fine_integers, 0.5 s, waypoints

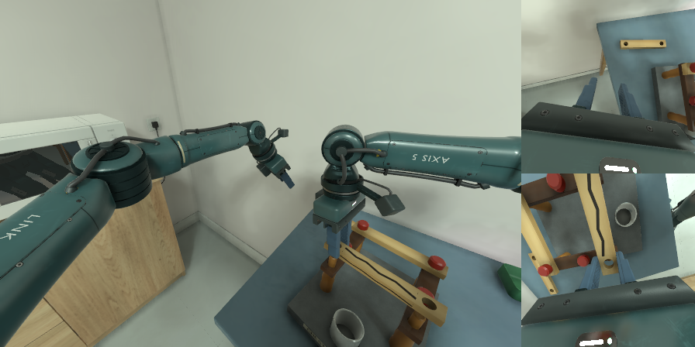R 404 -130 171, -11 -12 -99, -72 70 -1, 29. L 657 -33 177, 28 -50 -82, -87 -49 0, 40. Base. Camera 121 7 475, 89 7 -45, 8 -100 0
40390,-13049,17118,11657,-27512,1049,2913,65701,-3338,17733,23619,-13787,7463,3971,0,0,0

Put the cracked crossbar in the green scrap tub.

40765,-17738,19472,11733,-27442,720,131,65699,-3333,17739,23619,-13787,7464,3971,-9,1,0
